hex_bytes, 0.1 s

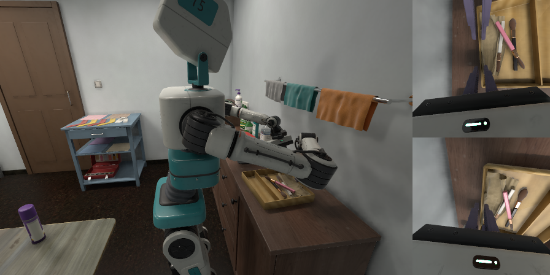R 447 524 824, 18 91 38, -96 24 -12, 16. L 425 525 929, 27 91 -32, -95 18 -27, 16. Base. Camera 588, -1 35 94, 100 2 0

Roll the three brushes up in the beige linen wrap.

800800800800800800E0F800800800800800800DF9800800800
